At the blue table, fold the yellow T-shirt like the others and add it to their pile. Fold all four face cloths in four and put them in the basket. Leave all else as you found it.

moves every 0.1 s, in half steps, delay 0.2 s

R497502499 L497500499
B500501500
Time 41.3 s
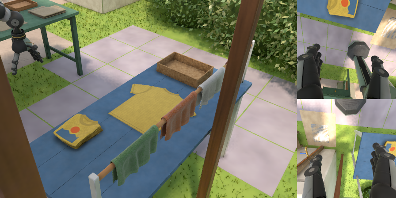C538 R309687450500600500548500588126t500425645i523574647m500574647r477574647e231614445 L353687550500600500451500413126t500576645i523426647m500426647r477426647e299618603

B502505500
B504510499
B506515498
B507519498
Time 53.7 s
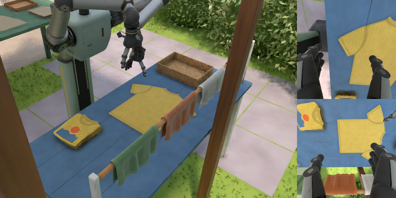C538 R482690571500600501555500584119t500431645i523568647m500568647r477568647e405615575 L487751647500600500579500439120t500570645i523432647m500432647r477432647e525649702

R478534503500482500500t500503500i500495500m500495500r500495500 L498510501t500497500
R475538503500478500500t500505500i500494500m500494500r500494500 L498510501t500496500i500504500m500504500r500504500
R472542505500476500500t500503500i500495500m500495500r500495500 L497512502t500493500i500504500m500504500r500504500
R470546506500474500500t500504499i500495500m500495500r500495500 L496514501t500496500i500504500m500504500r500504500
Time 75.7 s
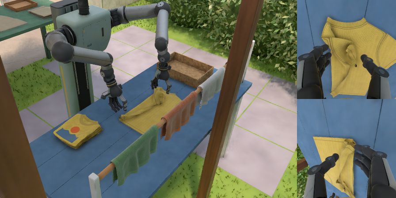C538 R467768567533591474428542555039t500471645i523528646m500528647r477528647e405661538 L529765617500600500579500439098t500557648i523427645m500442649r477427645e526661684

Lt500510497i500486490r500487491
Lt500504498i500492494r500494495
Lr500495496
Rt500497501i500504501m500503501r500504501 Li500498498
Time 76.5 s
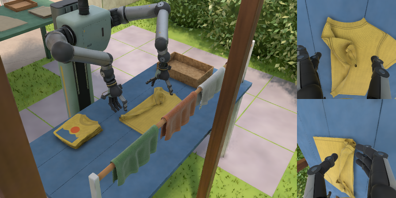C538 R467768567533591474428542555062t500461648i523544649m500540650r477544649e405661538 L529765617500600500579500439126t500576645i523401632m500426646r477397629e526661684

Rt500476496i500530487
Rt500486496i500515490r500514490
Ri500507495r500506495 Li500498498
hold
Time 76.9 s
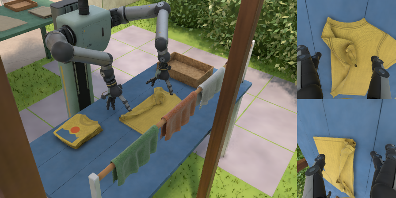C538 R467768567533591474428542555126t500429647i523598633m500573647r477600631e405661538 L529765617500600500579500439126t500576645i523402633m500426646r477397629e526661684

Rt500499499m500499500 Lt500498501i500495496m500501501
Rt500505502i500499500m500491503r500499501 Lt500493502i500495496m500510503r500502502
Rt500501500i500500499m500499500r500501500 Lt500498500i500495495m500502500r500500501
R498502501501500502500t500503499i500501499m500498499 L498502501t500496499m500503499
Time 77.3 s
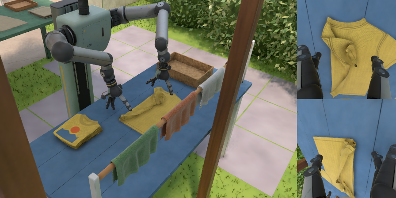C538 R467768567533591474428542555126t500427645i523602630m500572647r477602629e405661538 L529765617500600500579500439126t500574645i523401632m500428647r477398629e526661684

Rt500502499m500499498 Lt500497499i500498498m500501498
R500502500501500502500t500503499i500501500 L498504501t500496499m500503499
R500502500501500502500t500504500m500496500 L498504501t500496500m500504500r500499499
R499502503502500503500m500495500 L498504501t500496500m500504500
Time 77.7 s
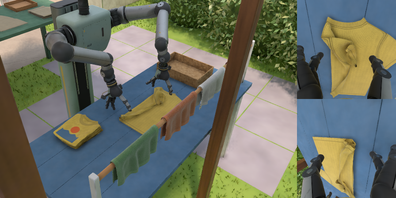C538 R467768567532591475428541556120t500430645i523604628m500568647r477602630e405661538 L529766617500600500579500439119t500569645i523397629m500433647r477399630e526661684

R499502503502500503500t500503500m500495500r500501499 L498504501t500497500m500505500
R500504500502500503500t500503500m500495500 L498504501t500497500m500505500
R500504500503500505500m500496500 L498506501t500497500m500505500
R500504500505500507500t500503500m500496500 L499506498t500497500m500504500
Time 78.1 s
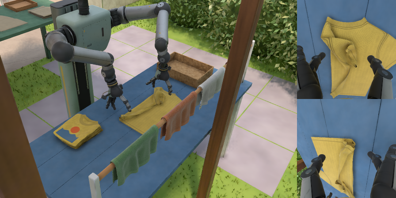C538 R467769567530592477427538556110t500434645i523602630m500562647r477601630e405661538 L529766617500600500579500439109t500565645i523397629m500438647r477399631e526662684

R498504501503500505500t500505500m500495500 L500506500t500496500m500505500
R498504501505500504500t500503500m500495500 L498506501m500504500
R501504502505500504500t500505499m500495500 L498506501t500494500m500505500
R501504502505500507500t500507499m500495500 L499506498t500497500m500504500
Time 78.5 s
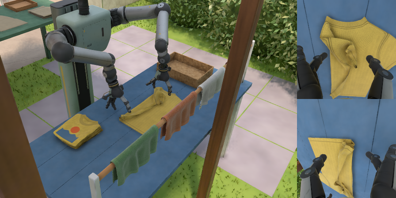C538 R467769567526595480425533558100t500439646i523602630m500556647r477601631e404661538 L529768617500600500579500439099t500561645i523397629m500444647r477399631e526662683

R501504502505500507500t500510499m500495500 L500506500t500495500m500505500
R500504500503500505500m500495500 L498506501t500493500m500505500
R498504501503500505500t500508500m500495500 L498506501t500490500m500505500
R500504500503500505500t500502500m500495500 L497506499m500505500
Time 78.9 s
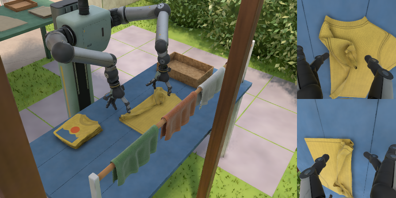C538 R468770567522596483424528559087t500447645i523602630m500551647r477601631e405662538 L529769617500600500579500439090t500556645i523397629m500449647r477399631e526663683

R501504502503500505500t500504501i500499501m500486500r500500499 L498506501i500502502m500514500r500500499
R501504502503500505500t500497500i500501499m500499500r500501499 L498506501t500504500i500500501m500501500r500498498
R500504500505500507500t500501500m500498500r500502498 L498506501t500502500m500502500r500498498e497498492
R500504500505500507500t500503500i500501499m500499500 L500506500t500498500m500501500
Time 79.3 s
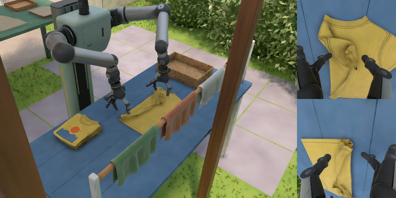C538 R468771567518597486423523559075t500450645i523602630m500542647r477599632e406662538 L529770617500600500579500439074t500550645i523398630m500458647r477401632e527664683

R500504500503500505500t500508500m500495500 L500506500t500492500m500505500
R501504502503500505500t500511500 L498506501t500489500i500499499
R501504502505500504500t500511500m500495500 L498506501t500488500m500505500
R498504501505500504500t500505500m500498500 L497506499t500494500m500502500
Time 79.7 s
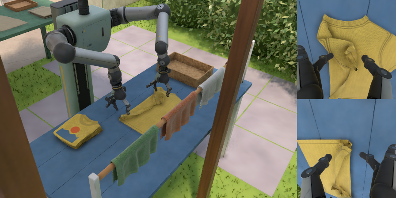C538 R468772567514598489422517560066t500456645i523601631m500540647r477600632e407663538 L529771616500600500579500439067t500545645i523399630m500460647r477400632e526664682

R498504501503500505500t500507499i500499500m500483497r500501499 L497506499t500493499i500501500m500517497r500499499
R500504500503500505500t500501500i500502498m500499500r500503497 Lt500500499i500499498m500501500r500497497
R501504502503500505500t500504500i500502498m500498500 L500504500t500497499m500502500
R498504501503500505500t500505500m500500501 L500504500t500495500m500500501
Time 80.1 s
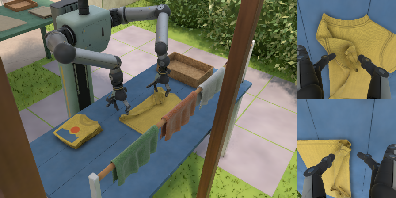C538 R468772567511599492422513561051t500462645i523599633m500530646r477599632e407663538 L529772616500600500579500439052t500539645i523401633m500470646r477401632e526664681

Rm500496500 L498504501t500491500m500504500
R500502500501500502500t500505500m500495500r500503497 L498504501t500495500m500505500
R500502500501500502500t500505500m500495500 Lt500495500m500505500
R498502501501500502500t500505500m500495500 Lt500495500m500505500
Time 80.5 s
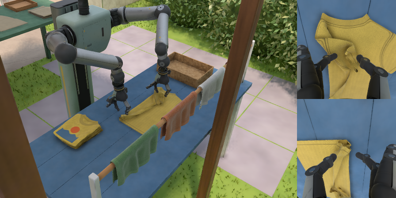C538 R468773567508599494421510561047t500466645i523600632m500530646r477599632e408664539 L529773616500600500579500439046t500533645i523402633m500470646r477401632e526665681

R498502501501500502500t500505500m500495500 L498502501m500505500
Rt500505500m500495500 Lt500495500m500505500
Rt500505500m500496500 Lt500495500m500504500
Rt500505500 Lt500495500
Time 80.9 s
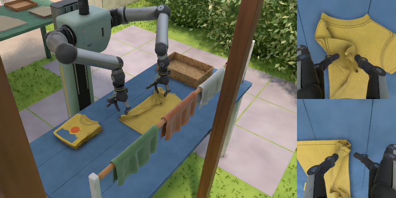C538 R468773567507600495421509561036t500471645i523600632m500525646r477599633e408664539 L529773616500600500579500439036t500529645i523402633m500475646r477401632e526665681

Rt500506499i500502498m500491498r500503497 Lt500495499i500496497m500507498r500497498
Rt500513496i500499501m500481493r500500499 Lt500488497i500499499m500518494r500500499
Rt500501500i500503497m500500501r500504496 Lt500499500i500496496m500500501r500497497
R498502501t500501501m500504502 L498502501t500497500i500498498m500502500r500500499
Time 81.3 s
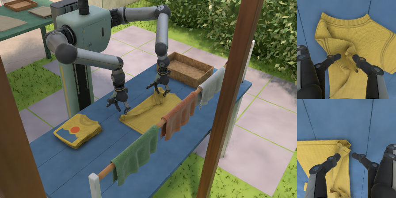C538 R468773567507600495421509561020t500478644i523599632m500516644r477598633e408664539 L529773616500600500579500439022t500523644i523400632m500483645r477400631e526665681

R498504501r500506495 L498504501t500501501i500497497m500493503r500497498
R497510502498500497500t500499501i500504496 L498508501t500501501m500500501
R495516503497500495500i500503498r500503498 L498512501t500498499i500502502m500505499r500501501
R495520503497500495500r500503498 L497514499t500499501i500499500m500499501r500501500
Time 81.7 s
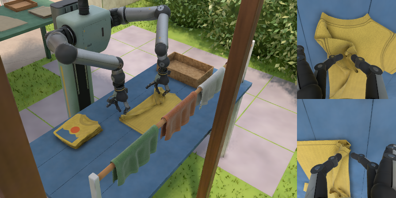C538 R468774567508600494421510561023t500478645i523599632m500519646r477600632e408664539 L529774616500600500579500439021t500521644i523398629m500483646r477397629e526665681

R496520505497500495500i500504497 L497516499t500497499i500500501m500503499r500501500
R496520505497500495500i500502498 L497516499t500499501i500499499m500496501r500498498
R495520503497500495500 L497516499r500498499
R495518503497500495500 L497512499500500500500m500497501r500499500
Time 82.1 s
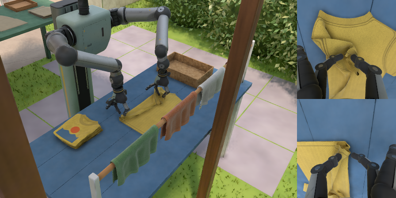C538 R468778568511599492422514561023t500478645i523603629m500519646r477602630e408667538 L528777616500600500579500439017t500519644i523398630m500485646r477399630e527667680

R497514502i500502498 L497510499
R497508502499500498500i500503497
hold
R498500501t500501500i500502498m500499500 Lt500499500m500501500
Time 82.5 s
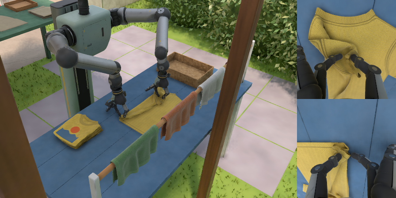C538 R467781568514599490422517560023t500478645i523600631m500519646r477602630e409669538 L528779615500600500579500439020t500519645i523397629m500482647r477397629e527669679

R502500499t500504499i500501499m500494498r500500499 Lt500496499i500502502m500506498r500501501
Rt500507498i500498502m500489497r500497503e506494505 L500502500t500492497i500506505m500511496r500504503
R503500501t500509497i500495504m500488496r500494505 Lt500491497m500513495r500508506
R502500499t500508498i500493505m500490497r500493506 Li500506505
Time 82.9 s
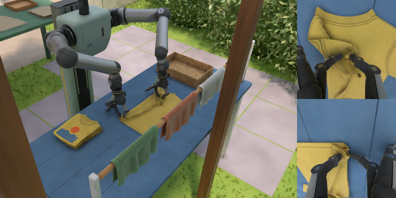C538 R467781567514599490422517560016t500481644i523599632m500515645r477599632e409668538 L528779615500600500579500439012t500517644i523399631m500487645r477399631e526669679

R502500499t500506498i500493505m500493498r500493505 L500500500t500495499i500506505r500506505
R502500499t500505499i500493505r500494504 L500500500t500496499i500506505m500504499r500507504
R502500499t500504499i500493504m500496499r500496503 Li500507505r500507504
R502500499t500504499i500493504 Lt500496499m500505499r500507504
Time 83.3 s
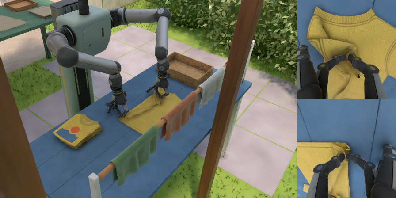C538 R468780567514599490422517560001t500488642i523591638m500506643r477589640e409668538 L528779615500600500579500439001t500511643i523406636m500493643r477407637e526669679

R502500499t500504499 Lr500507504
R502500499i500494503r500501499 Li500503502r500507504
Rm500495499 Lt500495498i500503502m500506498r500507504
Rt500505499i500495502 Lr500506503
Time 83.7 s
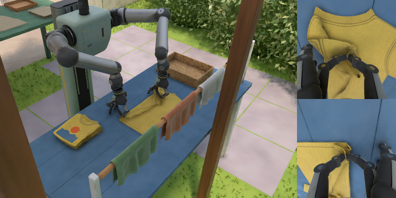C538 R469780567514599490422517560000t500488643i523584642m500506643r477589640e409668538 L528779615500600500579500439000t500511643i523411640m500493643r477416642e526669679

Ri500496502r500498501
Ri500496502m500494498r500496502 Lr500503501
Rt500506498
Rr500496502 Lt500494498
Rm500493497r500496502
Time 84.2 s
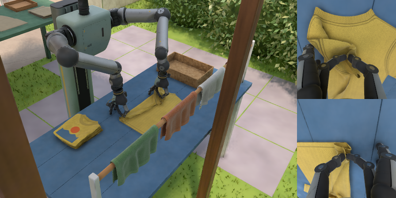C538 R469780567514599490422517560000t500489644i523579645m500506644r477584642e409668538 L528779615500600500579500439000t500511643i523414642m500494644r477423645e526669679

Rt500506498r500496502
Rr500496502
Lm500507498
Rr500497501
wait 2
L498498501t500493498
R498500501 L497494502m500507497
R497496499 L495490503
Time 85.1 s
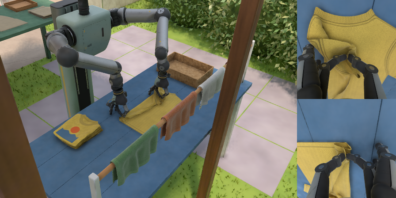C538 R469780567513599490422517560000t500489644i523579645m500506644r477579645e409668538 L528779615500600500579500439000t500511644i523414642m500494644r477423645e526669679

R496494501500500500500 L495484506501500502500m500508497
R496490501501500502500r500499500 L491476508t500493497
R494488502 L487472509
R491486501501500502500 L482468512501500502500
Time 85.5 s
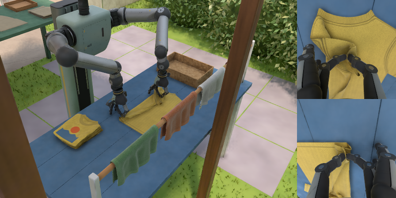C538 R468779566513599490422516560000t500489644i523578645m500506644r477578645e408667538 L528776616499600500579501439000t500511644i523414642m500493645r477423645e526667681

R488484501502500503500 L478464518
R487482502503500505500 L473460524502500503500
R483482504503500505500 L466462528e498470521
R480482506502500503500 L461466532502500503500
